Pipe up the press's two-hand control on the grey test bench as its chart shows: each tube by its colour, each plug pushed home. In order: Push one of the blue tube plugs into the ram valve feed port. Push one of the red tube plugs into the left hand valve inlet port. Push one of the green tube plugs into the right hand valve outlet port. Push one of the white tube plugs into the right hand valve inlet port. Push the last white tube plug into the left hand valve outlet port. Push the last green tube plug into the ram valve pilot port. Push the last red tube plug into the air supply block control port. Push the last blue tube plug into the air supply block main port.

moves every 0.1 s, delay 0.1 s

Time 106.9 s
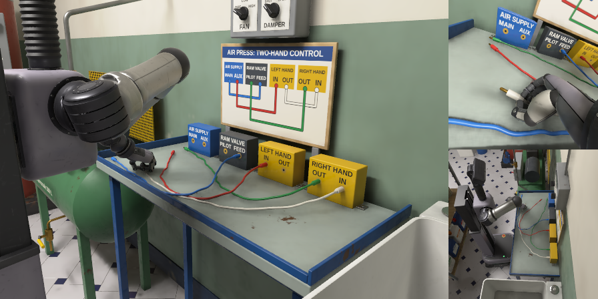C516 R434594531488588546596500526001t515528591i515547592m505536562r492534555e468508483

Rt500505497i501495497m500500499r500500499
Rt501509496i502492495m500500497r500500497
Rt501510496i502491495
Rm500500497r500500498
Rm500500497r500500498
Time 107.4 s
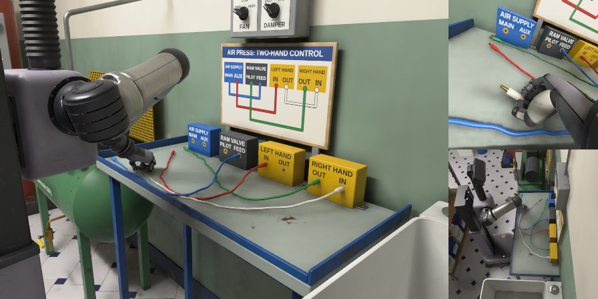C516 R434595531487588545596500526000t516529590i517545591m505536559r492534553e468508483

Rr500500498
Rm500500497r500500498
hold
Rm500500498r500500498
hold
R500500500m500501498r500501498
R501494500
R503486498500502500500
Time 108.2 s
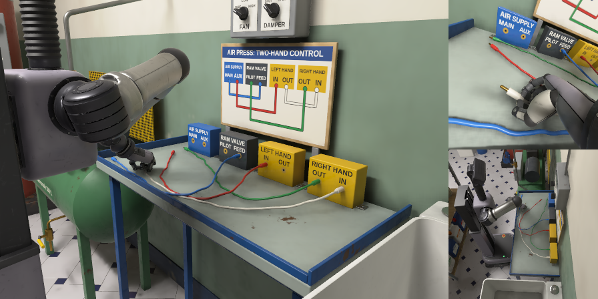C516 R434594531487588545596500526000t515529590i517545591m505537553r492534548e468508483

R510478493500506500500t500508497i500493497r500501499
R518475485500511500500t500505498i499495498
R528476478500516500500t500504499i499496499
R536479472500519500500t500505498
R543483468499520499500i501495498
